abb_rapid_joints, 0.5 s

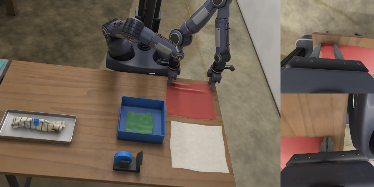R joints -34 64 38 102 -55 57 13, 251 163 14, 0 0 -100, -100 0 0, 2. L joints 40 8 -8 129 -25 30 -117, 240 420 17, 0 0 -100, 100 0 0, 42. Torso joints 416. Base. Camera 1533 -121 1248, -68 7 -73, -3 99 12
T_ROB_R: MoveAbsJ [-33.6,63.8,37.8,101.6,-54.7,57.5,13.2], vmax, fine, tool0;
T_ROB_R: g_MoveTo 2.0;
T_ROB_L: MoveAbsJ [40.2,8.4,-7.5,128.6,-24.7,30.2,-117.4], vmax, fine, tool0;
T_ROB_L: g_MoveTo 41.9;
Set_torso [415.5];
Set_base [0.0,0.0,0.0];

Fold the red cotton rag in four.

T_ROB_R: MoveAbsJ [-33.6,63.9,37.7,101.6,-54.7,57.4,13.3], vmax, fine, tool0;
T_ROB_R: g_MoveTo 2.9;
T_ROB_L: MoveAbsJ [39.8,9.5,-7.5,128.3,-25.1,29.7,-116.5], vmax, fine, tool0;
T_ROB_L: g_MoveTo 45.9;
Set_base [0.0,0.2,0.0];
